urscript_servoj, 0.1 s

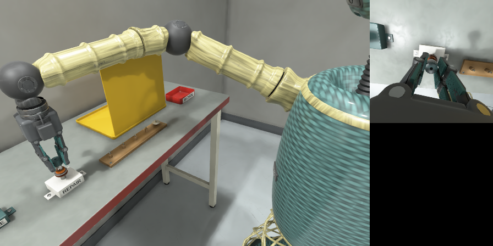R joints 114 8 75 74 116 87 -88, 805 143 100, 1 -1 -100, -51 -86 0, 25. Torso joints 444. Base. Camera 334 537 502, 21 -83 -52, -98 -22 -4
servoj([1.9921, 0.1465, 1.3087, 1.2953, 2.0168, 1.5125, -1.5293])
rq_move(198)
set_torso([0.444])
set_base([0.000, 0.000, 0.0000])

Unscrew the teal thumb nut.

servoj([1.9580, 0.1529, 1.3632, 1.2917, 1.9762, 1.5497, -1.9598])
rq_move(228)
set_base([0.000, 0.000, 0.0004])
